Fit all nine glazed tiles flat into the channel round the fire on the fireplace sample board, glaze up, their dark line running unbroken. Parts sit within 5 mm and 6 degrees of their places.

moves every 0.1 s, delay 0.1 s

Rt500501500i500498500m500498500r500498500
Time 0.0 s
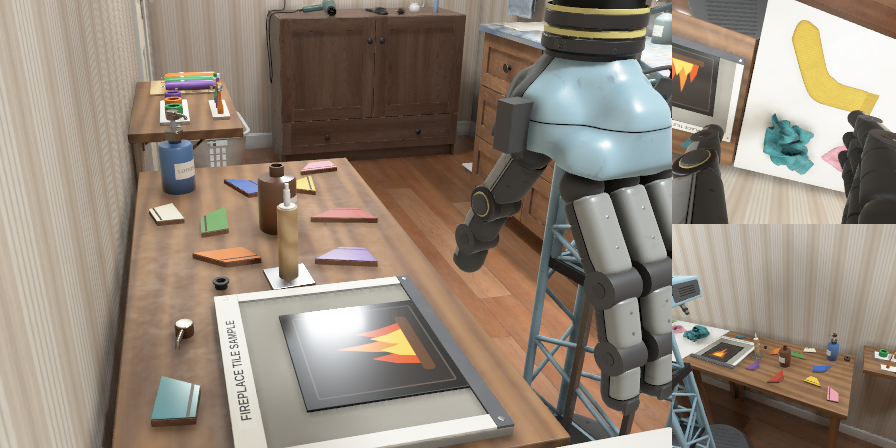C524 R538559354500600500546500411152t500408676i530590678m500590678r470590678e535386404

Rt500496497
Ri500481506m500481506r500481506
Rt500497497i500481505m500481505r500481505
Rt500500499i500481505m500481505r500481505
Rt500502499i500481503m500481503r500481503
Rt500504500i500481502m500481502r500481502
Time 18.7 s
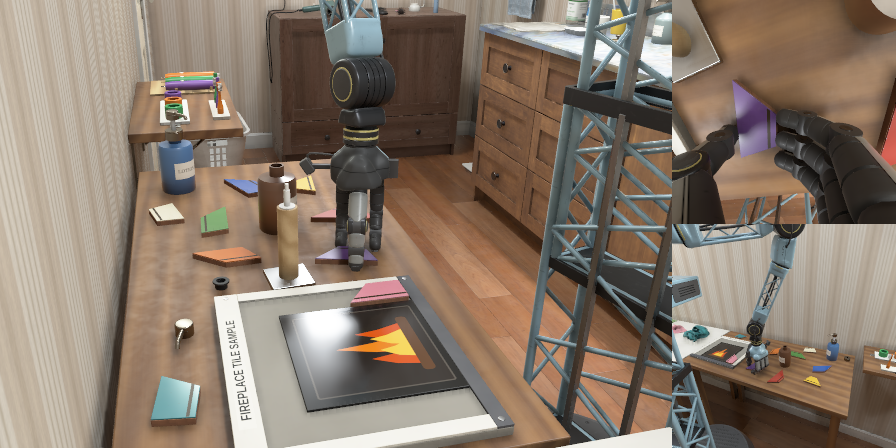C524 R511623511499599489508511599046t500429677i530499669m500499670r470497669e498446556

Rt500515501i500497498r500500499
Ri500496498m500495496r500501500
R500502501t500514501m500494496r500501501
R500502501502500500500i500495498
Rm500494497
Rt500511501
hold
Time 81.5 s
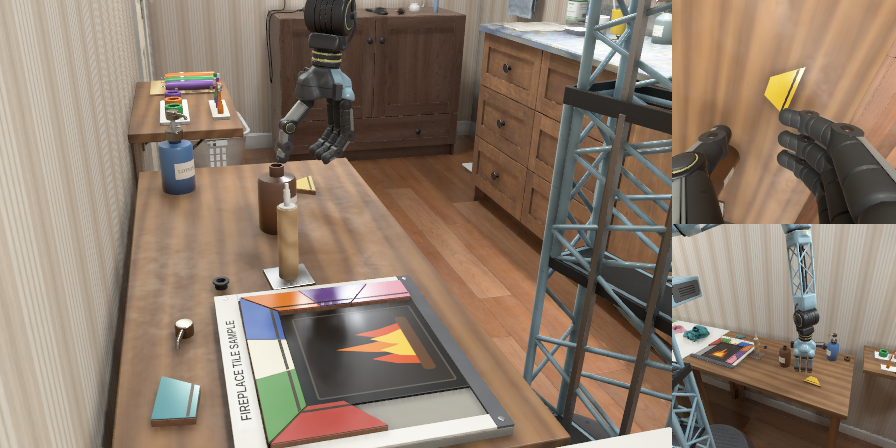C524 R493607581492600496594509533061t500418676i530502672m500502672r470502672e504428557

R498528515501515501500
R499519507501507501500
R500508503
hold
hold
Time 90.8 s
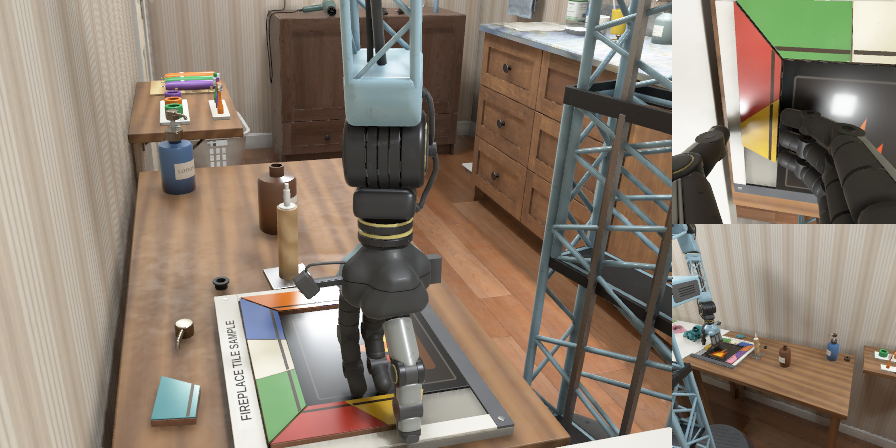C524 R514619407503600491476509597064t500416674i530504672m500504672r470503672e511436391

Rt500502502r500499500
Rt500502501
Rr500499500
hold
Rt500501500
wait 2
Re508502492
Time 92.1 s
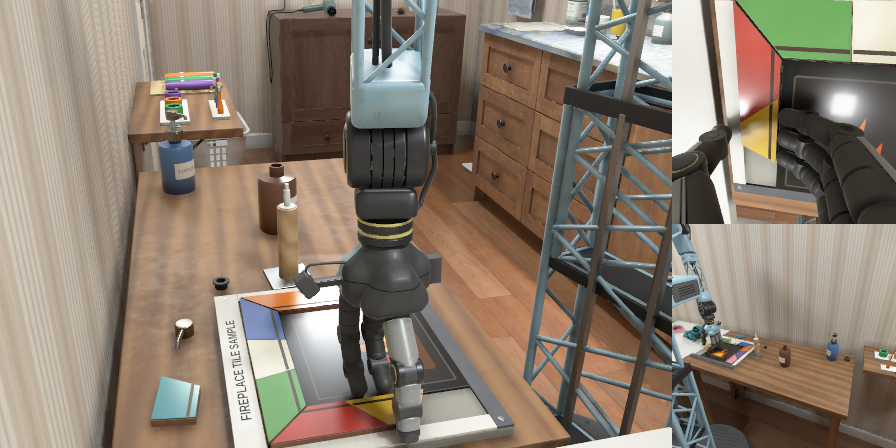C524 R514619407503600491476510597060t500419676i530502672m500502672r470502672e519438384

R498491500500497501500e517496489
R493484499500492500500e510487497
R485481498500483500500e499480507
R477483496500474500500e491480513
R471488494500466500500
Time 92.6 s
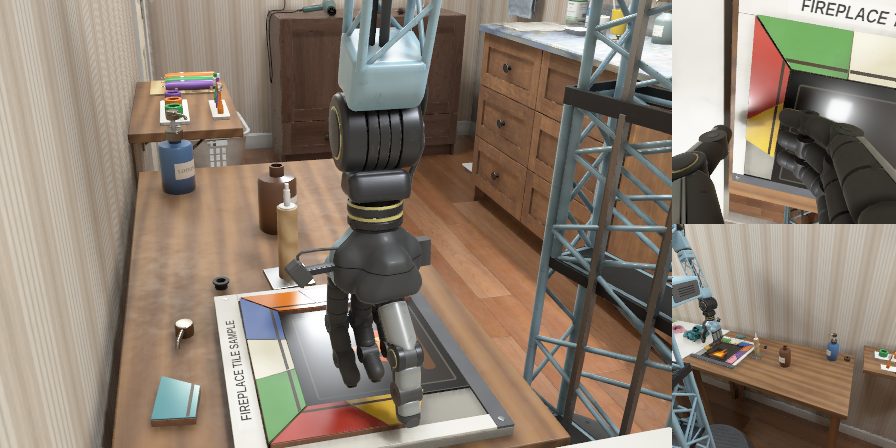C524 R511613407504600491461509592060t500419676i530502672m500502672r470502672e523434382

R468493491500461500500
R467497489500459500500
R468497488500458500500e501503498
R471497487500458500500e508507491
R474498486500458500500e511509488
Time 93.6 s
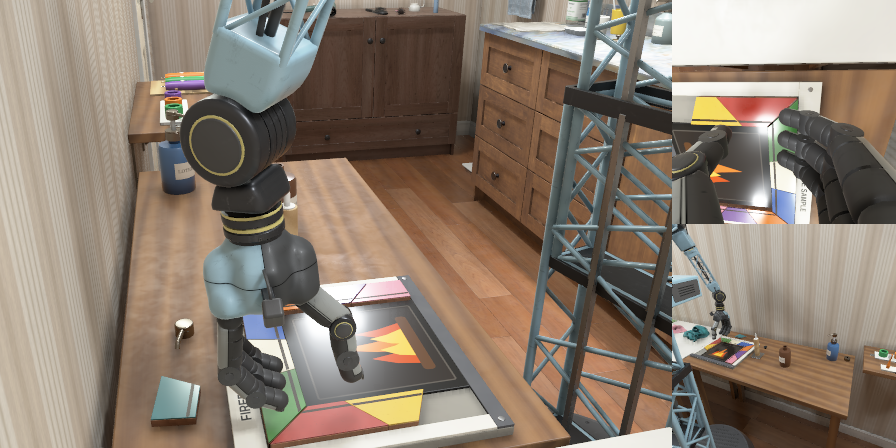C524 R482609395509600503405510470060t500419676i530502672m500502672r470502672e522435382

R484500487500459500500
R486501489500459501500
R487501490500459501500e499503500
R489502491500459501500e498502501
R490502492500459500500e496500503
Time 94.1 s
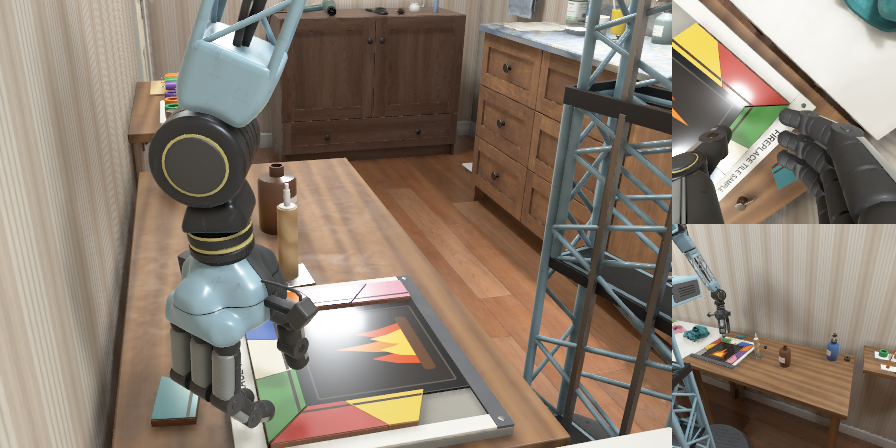C524 R475610390505600508443510418060t500419676i530502672m500502672r470502672e521436382

R491503495500459500500e492500506
R491504497500460500500e490501507
R493506498500463500500e489501508
R493507499500469501500e488501509
R496509501500477500500e489506507
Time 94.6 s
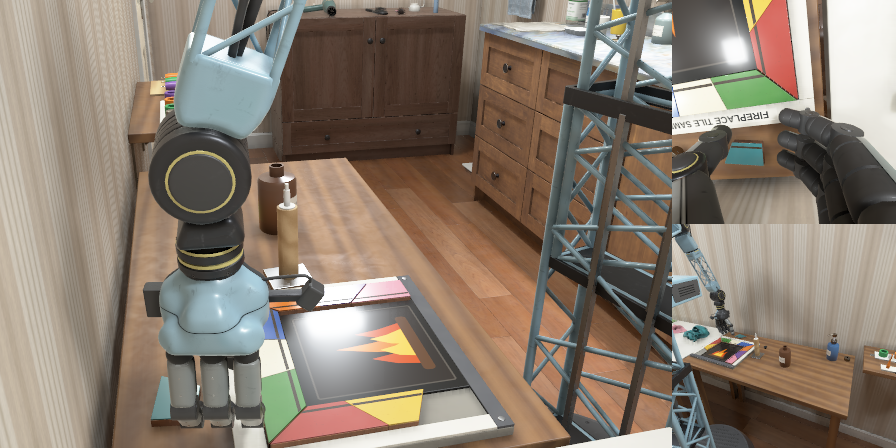C524 R471612388499600510512510401060t500419676i530502672m500502672r470502672e517437386

R497509501500486500500e492505505
R499506500499493500500e496504502
Re499500501
hold
hold
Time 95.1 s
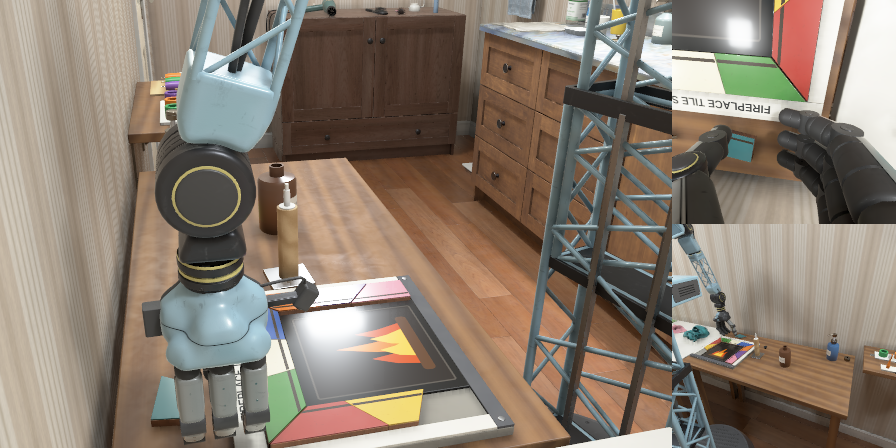C524 R470615388498600509526509404060t500419676i530502672m500502672r470502672e515438387

R500500502496501499500
R501501503492500497500
R499501504489500497500
R499502503488500497500
R500504502488501496500
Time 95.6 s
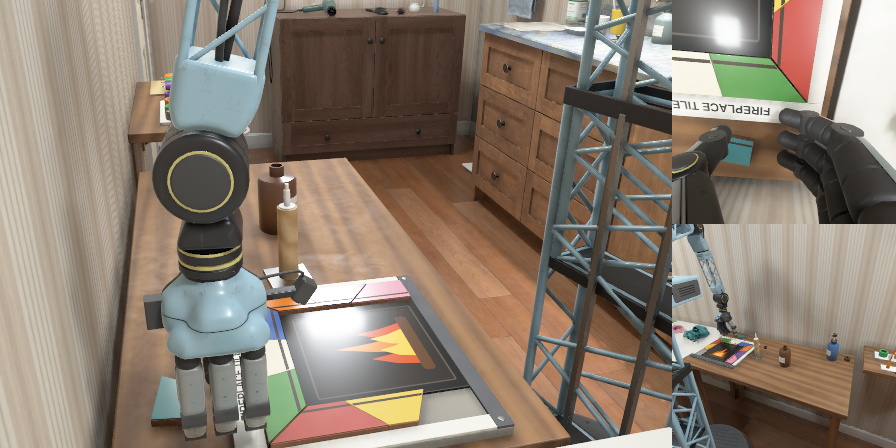C524 R470615388501600497525497403060t500419676i530502672m500502672r470502672e500435403

R499505502489500497500
R499505502493500498500
R498505500
R495503497
R490502499t500499500
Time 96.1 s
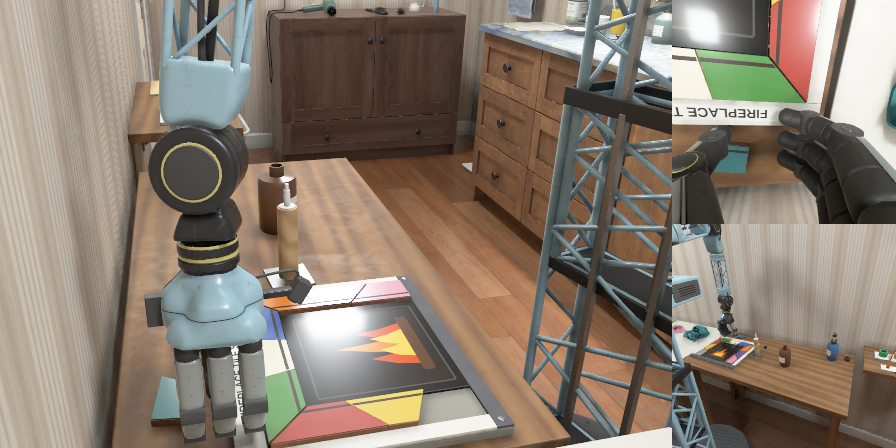C524 R469618388503599487525486404060t500419676i530502672m500502672r470502672e490437417

R487500500t500499500
R487499500t500501500
R487499498t500499500
R489499498e502502496
R495498500t500499500
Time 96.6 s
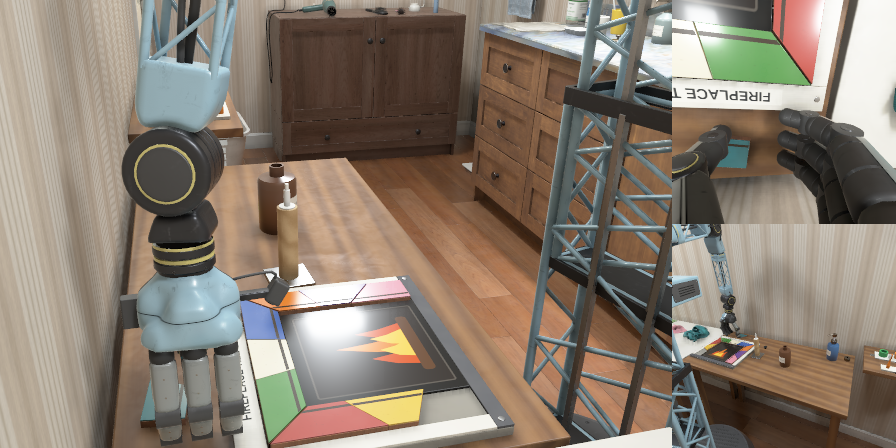C524 R464618388503599487525486404060t500418676i530502672m500502672r470502672e489438417

R502495500501500500500t500501500
R505494499506500502500
R504493498511500503500e536495452
R503494496514500504500
R501495497514500504500
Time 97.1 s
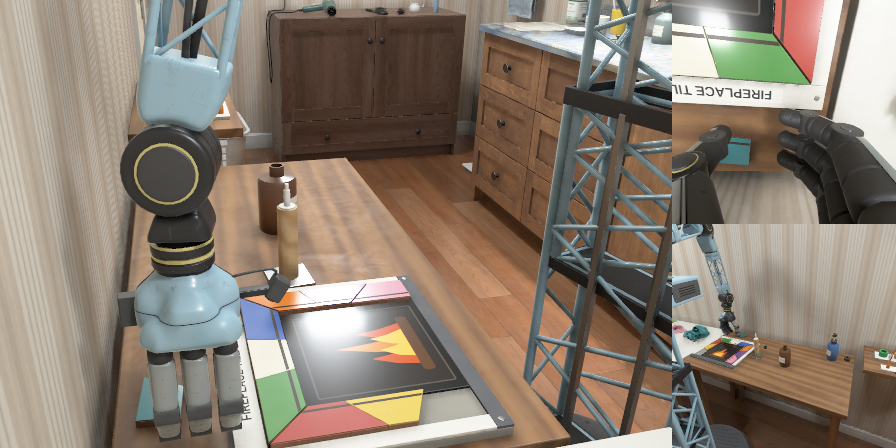C524 R464615388501600496525495403060t500419676i530502672m500502672r470502672e496437408

R500496499512498504500e540507456
R500496500508494503500e520501480
R500497504503487501500e503497498
R499498507501479500500e494495507
R499499510500471500500e489493513
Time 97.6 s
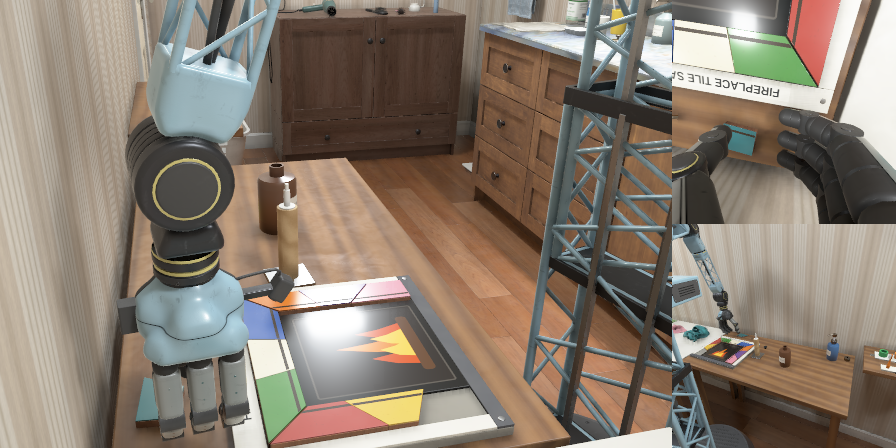C524 R464613389497600509540509409060t500419676i530502672m500502672r470502672e508437393

R498499512500465501500
R497500515500462500500
R496500517500460500500
R495500517500460500500
R493500519500461500500
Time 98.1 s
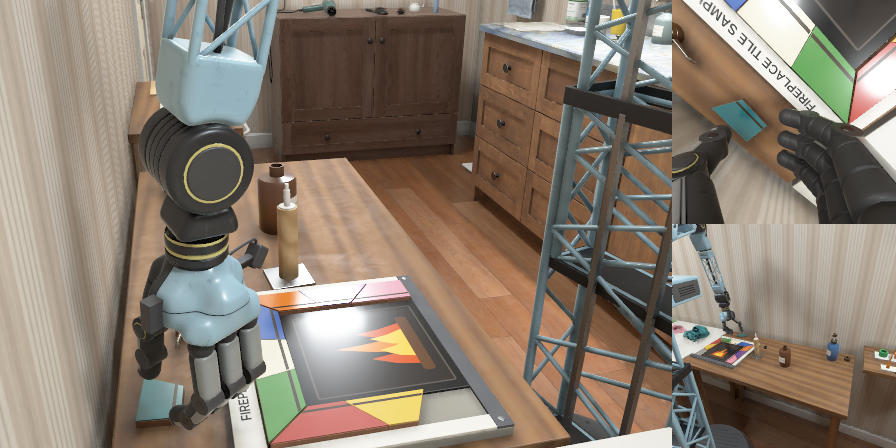C524 R462613396492600505588510453060t500419676i530502672m500502672r470502672e500434404

R492501518500463500500
R491504517500466500500
R492507514500472500500
R494509510500481500500
R496508506500489500500
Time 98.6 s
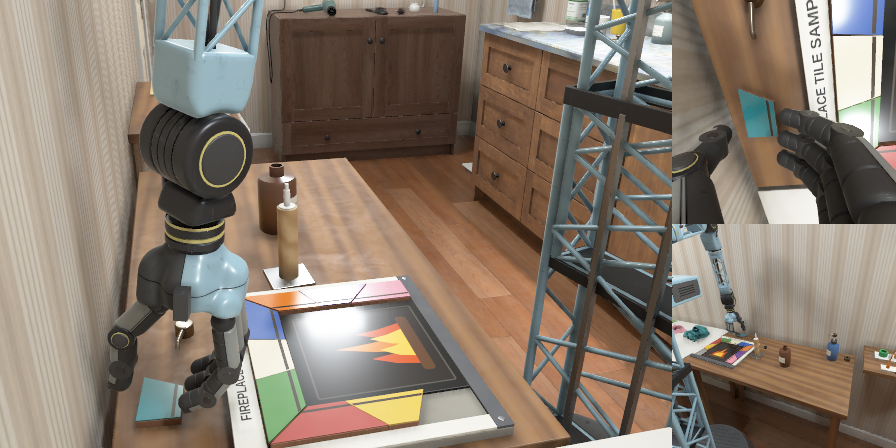C524 R459616403490600500599510504060t500419676i530502672m500502672r470502672e492435415

R498505503
hold
R500500500500500500500
hold
R500500499
R502504496500497500500
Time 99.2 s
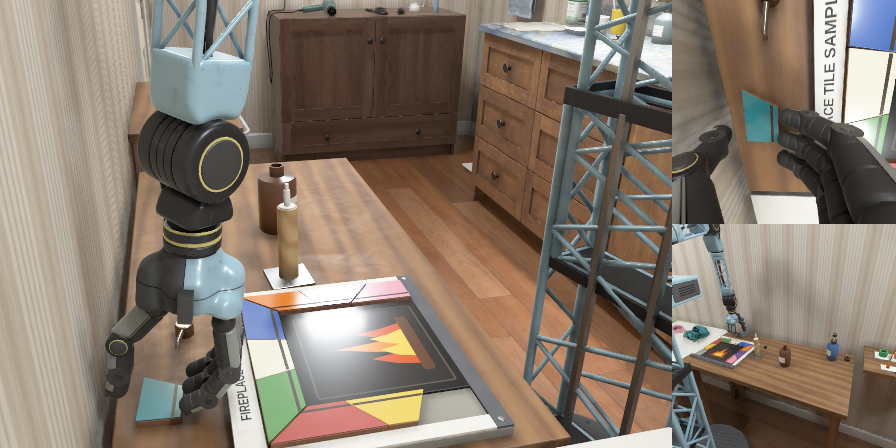C524 R458617404490600500599510509060t500419676i530502672m500502672r470502672e491436416

R503508493500495500500
R503512493500495500500
R500513497
R500512500
R500510501
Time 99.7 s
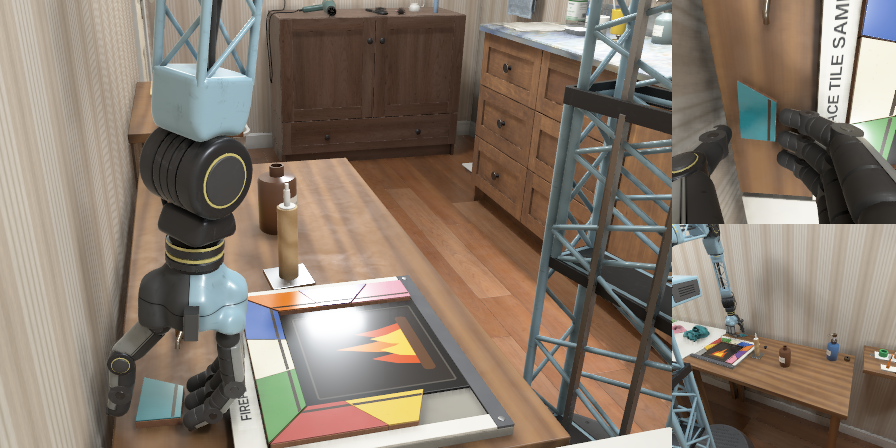C524 R459622402491600499599509514060t500419676i530502672m500502672r470502672e490441415

R500505500
Rm500501501
R499503500i500500501m500502501
Rm500503502
hold
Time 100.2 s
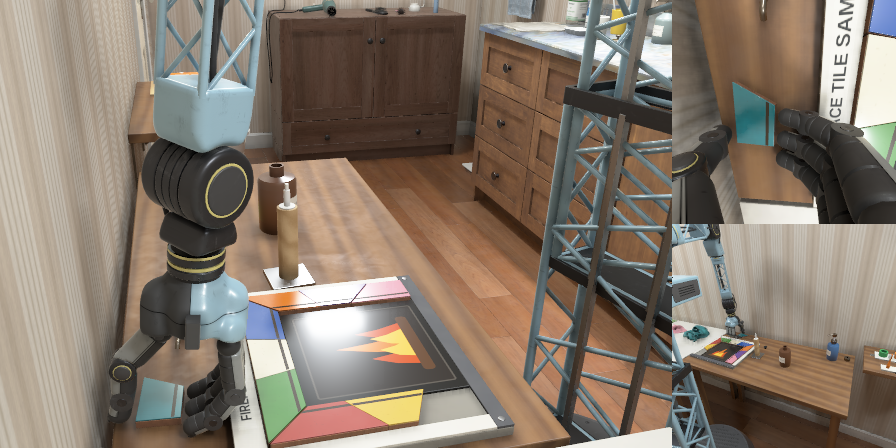C524 R459623402490600499599510514059t500419676i530501672m500501672r470501671e490442415

Rt500512503m500502502
Rt500514503i500496497m500497497r500497497
Rt500514503m500496497
Rt500514502i500495497m500495497r500496497
Rt500515502i500497498m500495497
R502502500500500499500t500515502i500497498m500495497r500499500
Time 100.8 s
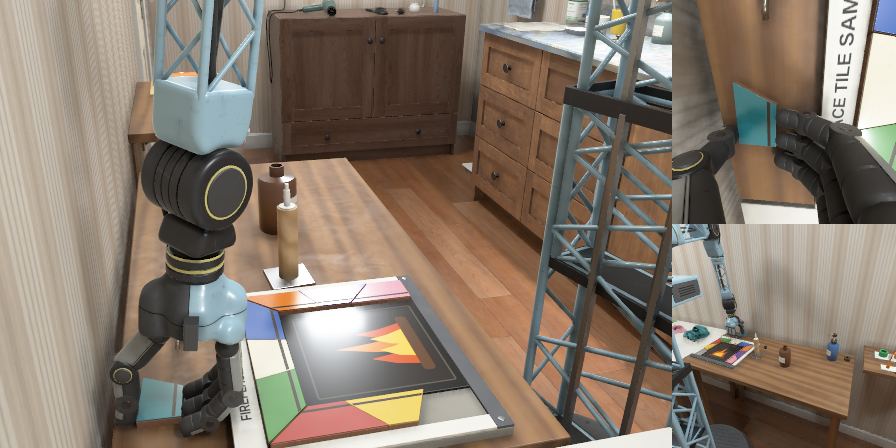C524 R458623402490599499598510514046t500429678i530498670m500499670r470498669e490442414

Rr500501500
Rm500494496
Ri500498498
Rt500513501
hold
hold
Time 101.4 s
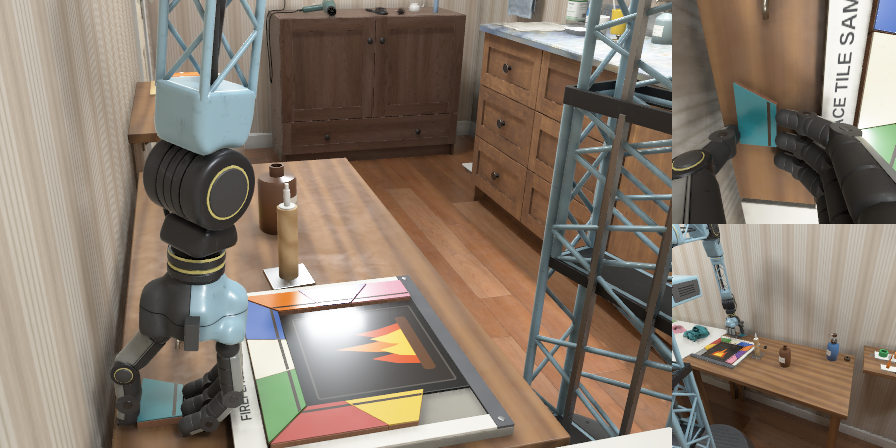C524 R458624401489599498598511514045t500431678i530499669m500499669r470498669e491442414

R502493501
R503484500500502498500
R506472498500508499500
R510467496500515499500
R517473492500525499500
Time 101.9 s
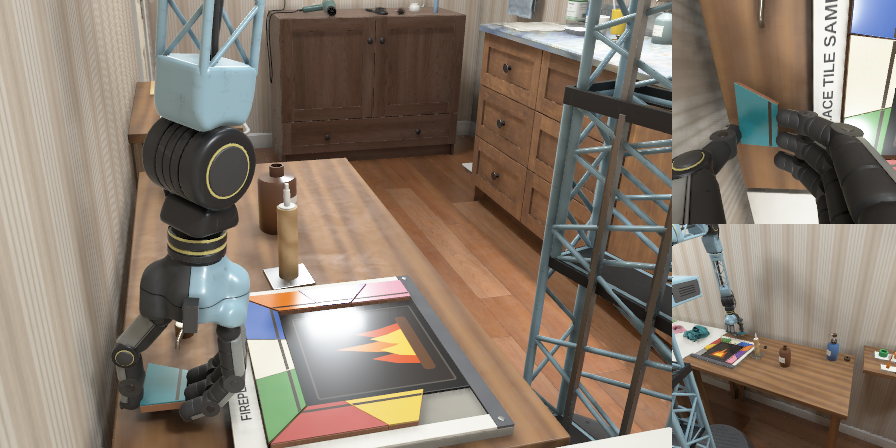C524 R461614401490600499599510504045t500432678i530500669m500500669r470498669e493433414

R522484489500534499500
R525492488501540500500
R524494488501542500500
R523495489500543500500e529497469
R520496490500543500500e526499473
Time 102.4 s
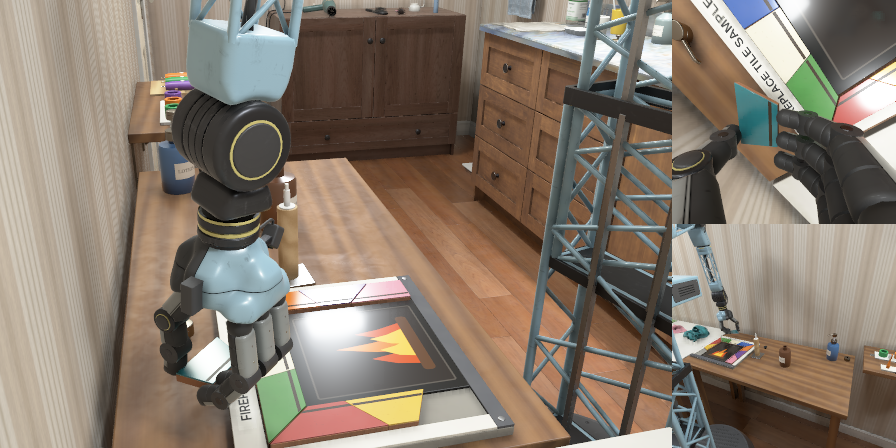C524 R471609396492600505585510448045t500432678i530500669m500500669r470498669e503428403

R519496491500544500500e525499475
R519496492500544500500e523499478
R517497496500543499500
R516498498500543499500
R515498499500543499500
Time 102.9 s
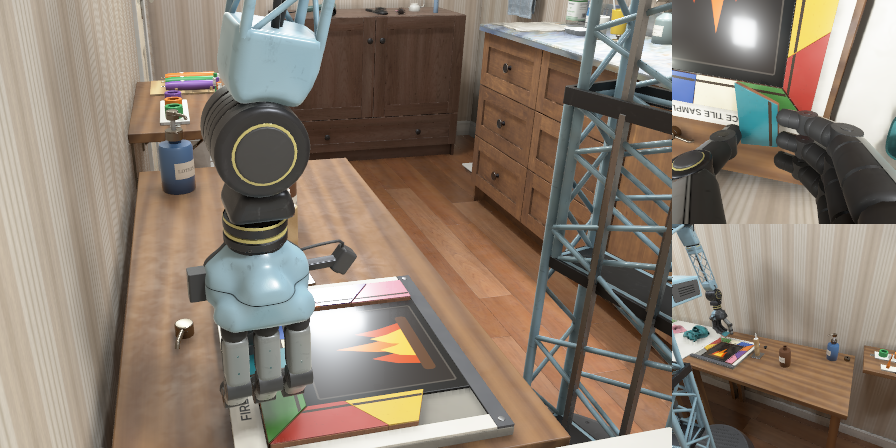C524 R480608392498600509525509404045t500432678i530500669m500500669r470498669e514428392

R515498501501543500500
R515498504501543500500
R516499506500542500500e509500493
R516499508500543500500
R517500510500543499500
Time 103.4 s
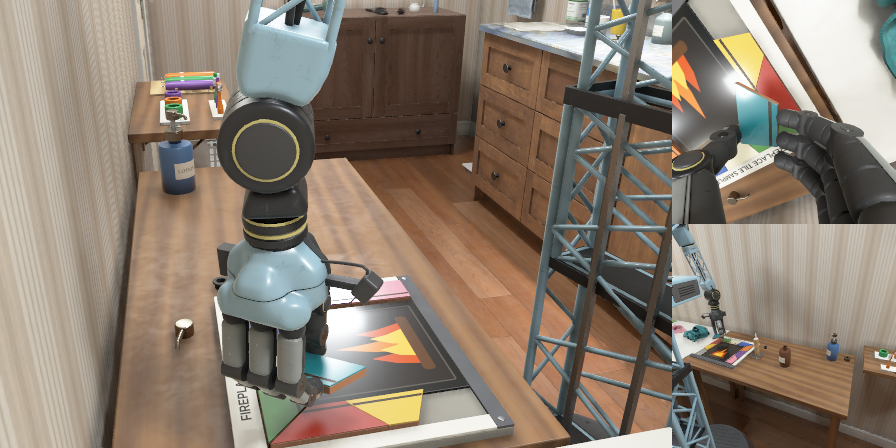C524 R489607394505600508446509416045t500432678i530500669m500500669r470498669e520427386

R518500511500543499500
R519501514500542500500
R521501515500542500500e487494513
R523501515500541499500e482494518
R519501512500532499500e482495518
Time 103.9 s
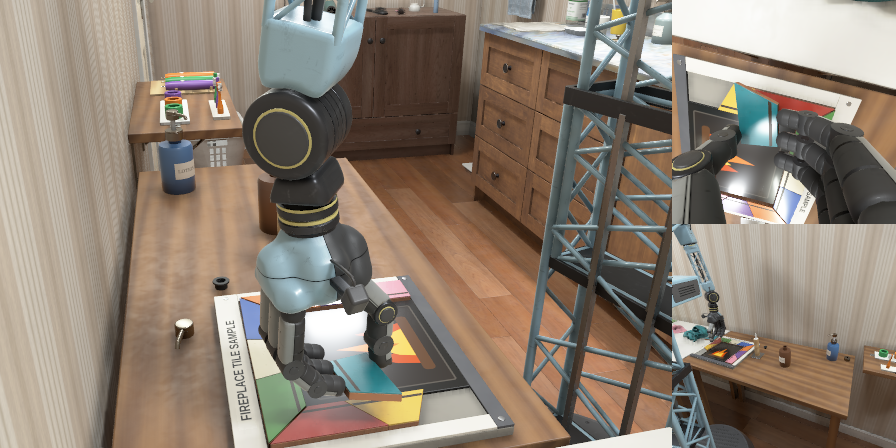C524 R499607400509600503404509475045t500432678i530500669m500500669r470498669e515425392

R514500509500522500500e483496518
R511500506500516500500e483497518
R511500505500515499500e484498517
R509501505499515499500e486499515
R510501506499515499500e493500508
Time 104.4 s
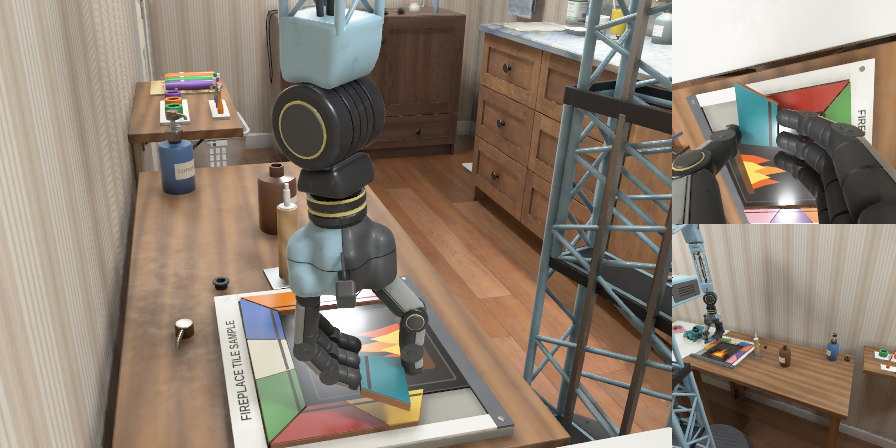C524 R505608403510600500401510507045t500432678i530500669m500500669r470498669e507423401

R512501507500516500500e507502492
R514501506500517500500e519503479
R515502506500517500500e520505477
R514502507500518500500e515505483
R517501509500522500500e515505484
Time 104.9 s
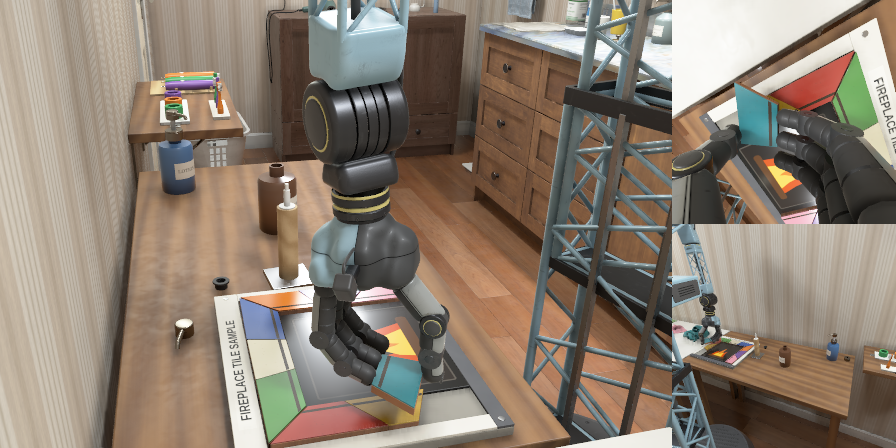C524 R512609406509600497407510536045t500432678i530500669m500500669r470498669e513425393

R525502510500530500500e519508481
R533504512500538500500e520511479
R538505512500542500500e518513480
R539505512500542500500e516515482
R538507509500539500500e523519477
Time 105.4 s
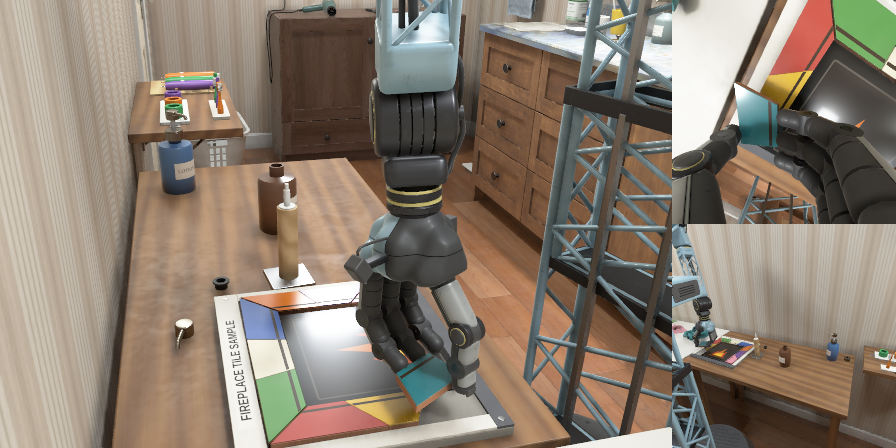C524 R528610411505600492446510584045t500432678i530500669m500500669r470498669e521430384

R533509506500533500500e531522472
R525510503500523500500e531522474
R515508502500514500500e523517482
R506505502500506500500e511509491
R501501501500502500500e504502497
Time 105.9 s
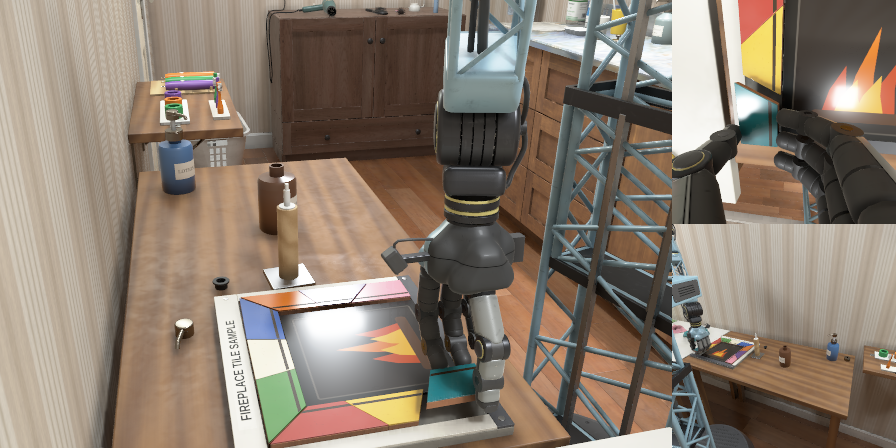C524 R538614413502600491480509598045t500432678i530500669m500500669r470498669e532438374

R500500500
hold
hold
R499502500
R498505500e505508496
R498508500e508511493
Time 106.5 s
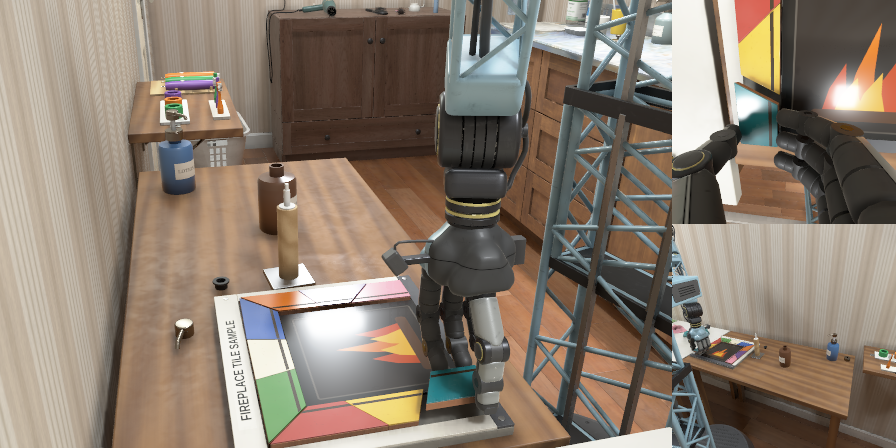C524 R538615413502600491481509598045t500432678i530500669m500500669r470498669e533440373

R499509499e510512492
R497506499e506508495
R496503500
R497501500
R499501499
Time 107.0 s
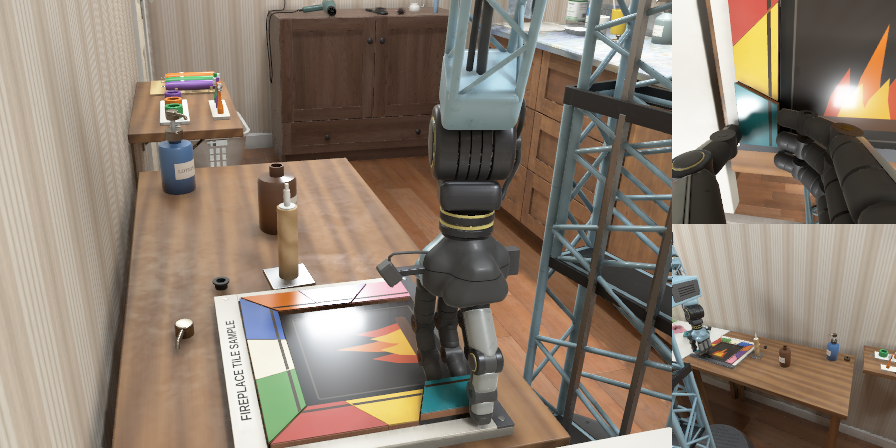C524 R537618412502600491481509598045t500432678i530500669m500500669r470498669e536444371

hold
hold
hold
Rt500491498i500503502m500503502r500502502
Rt500488497
Rt500488497i500504503m500504503r500502502
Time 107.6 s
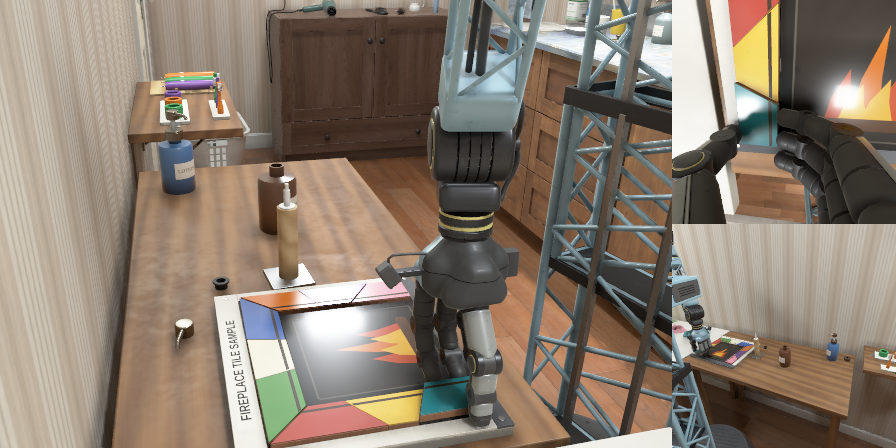C524 R537618412502600491481509598046t500432678i530500670m500501670r470498669e536444371

Rt500489497i500502502m500502502r500502502
Rt500494499i500500501m500500501r500502502
Rt500497500
Rt500498501m500498500
Rt500500501i500499500
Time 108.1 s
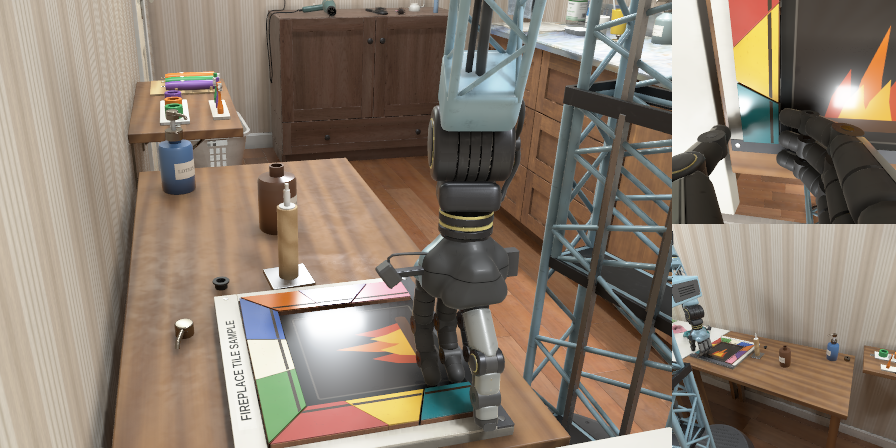C524 R537618412502600491481509598062t500417676i530502672m500503672r470501672e536444371

hold
Rt500501500
hold
Rt500501500
hold
R500496501
R500490501
R500479500
R500467501
R503456503
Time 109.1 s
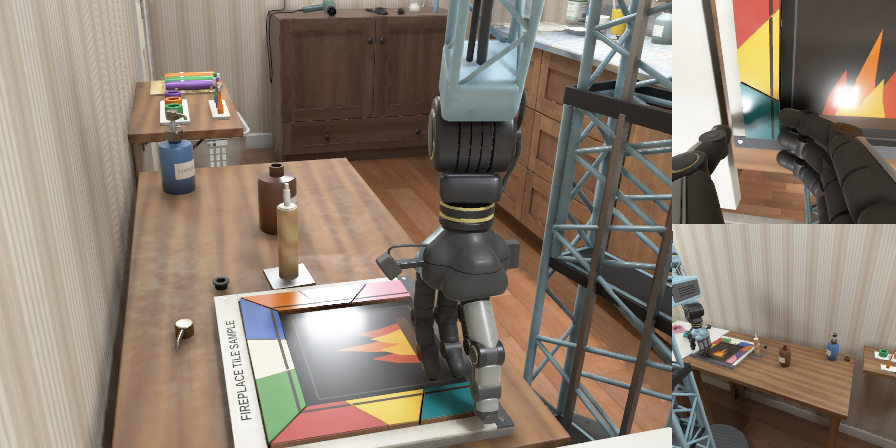C524 R537613412502600491481509598060t500418676i530502672m500502672r470501672e536436372

R507448510
R512449516
R516457520e508460514
R516470519
R511482514
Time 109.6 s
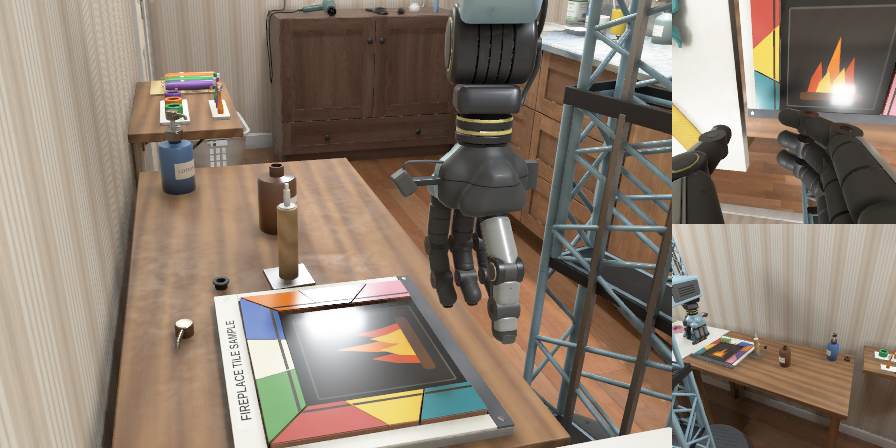C524 R542590418501600491481510598060t500418676i530502672m500502672r470501672e541414378

R505492507
R502498503
hold
hold
hold
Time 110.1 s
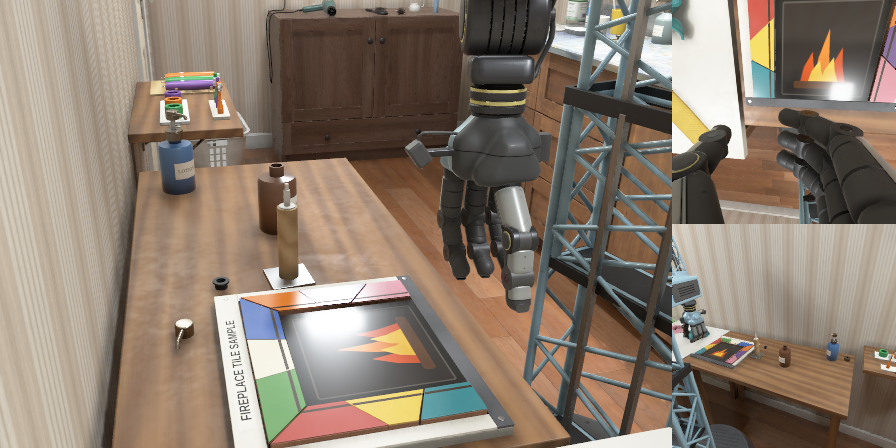C524 R544587421502600491481509598060t500418676i530502672m500502672r470501672e542413379

hold
hold
hold
hold
hold
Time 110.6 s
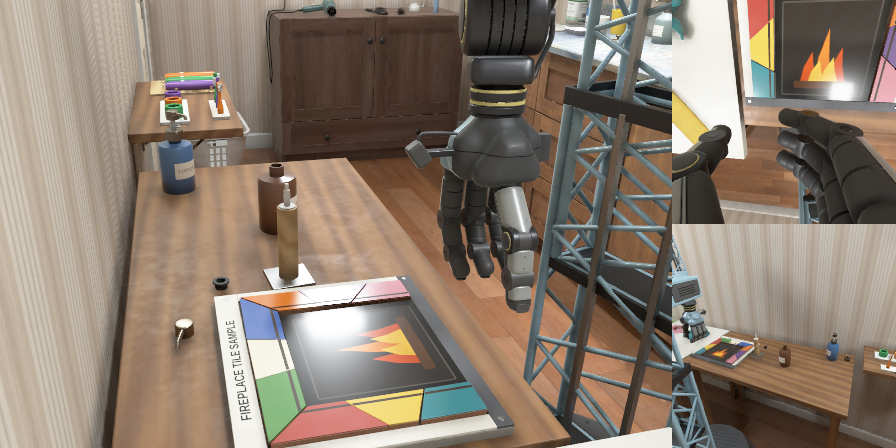C524 R544587421502600491481509598060t500418676i530502672m500502672r470501672e542413379

done
